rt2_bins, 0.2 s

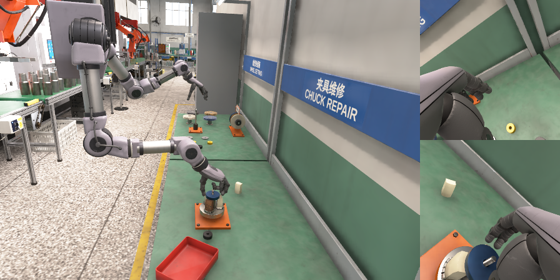R 456 -327 118, 0 0 -100, 100 -6 0, 60, tips 15 10 124, 24 86 126, 5 85 125, -11 40 66, -27 38 59. L 592 425 351, 0 0 -100, -100 0 0, 96, tips 15 12 123, 26 -105 124, 5 -106 125, -16 -106 122, -40 -102 103. Base. Camera 124 -1228 685, 31 89 -34, 95 -31 4

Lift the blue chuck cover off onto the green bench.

0 128 128 126 129 129 127 126 128 128 128 128 123 128 128 127 128 128 128 128 128 128 128 128 128 128 128 128 128 0 128 128 128 128 128 128 128 128 128 128 128 128 128 128 128 128 128 128
